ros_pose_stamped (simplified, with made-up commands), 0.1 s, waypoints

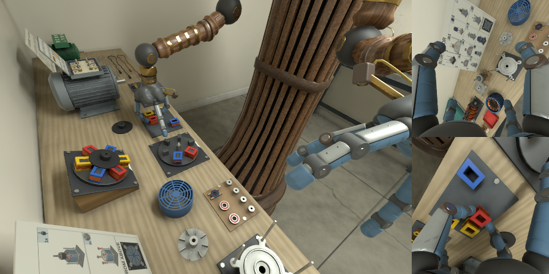R 542 -254 33, 1 0 -100, 98 -20 1, 38, tips 0 -28 179, 146 0 157, 0 30 179, -146 0 157. L 634 455 356, 61 -17 -77, -50 -84 -20, 195, tips 0 110 179, 110 0 179, 0 -110 179, -110 0 179. Base. Camera 877 418 590, -53 -52 -67, -75 66 8
right_pose: {position: {x: 0.5418, y: -0.2545, z: 0.0329}, orientation: {x: 0.775, y: 0.632, z: 0.001, w: 0.003}}
right_gripper: {position: 0.0380}
right_thumb: {thumb_x: 0.0000, thumb_y: -0.0280, thumb_z: 0.1790}
right_index: {index_x: 0.1463, index_y: 0.0000, index_z: 0.1571}
right_middle: {middle_x: -0.0003, middle_y: 0.0296, middle_z: 0.1788}
right_ring: {ring_x: -0.1462, ring_y: 0.0000, ring_z: 0.1572}
left_pose: {position: {x: 0.6337, y: 0.4549, z: 0.3557}, orientation: {x: -0.900, y: 0.279, z: -0.335, w: 0.009}}
left_gripper: {position: 0.1954}
left_thumb: {thumb_x: 0.0000, thumb_y: 0.1098, thumb_z: 0.1788}
left_index: {index_x: 0.1099, index_y: 0.0000, index_z: 0.1788}
left_middle: {middle_x: 0.0000, middle_y: -0.1098, middle_z: 0.1788}
left_ring: {ring_x: -0.1099, ring_y: 0.0000, ring_z: 0.1788}
base: {forward: 0.0000, left: 0.0000, turn_left: 0.000}

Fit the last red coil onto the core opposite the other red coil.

right_pose: {position: {x: 0.5420, y: -0.2545, z: 0.0330}, orientation: {x: 0.773, y: 0.634, z: 0.002, w: 0.000}}
right_gripper: {position: 0.0325}
right_thumb: {thumb_x: 0.0000, thumb_y: -0.0272, thumb_z: 0.1787}
right_index: {index_x: 0.1462, index_y: 0.0000, index_z: 0.1572}
right_middle: {middle_x: -0.0003, middle_y: 0.0271, middle_z: 0.1786}
right_ring: {ring_x: -0.1463, ring_y: 0.0000, ring_z: 0.1571}
left_pose: {position: {x: 0.6333, y: 0.4549, z: 0.3559}, orientation: {x: -0.900, y: 0.279, z: -0.336, w: 0.010}}
base: {forward: -0.0006, left: -0.0005, turn_left: 0.000}
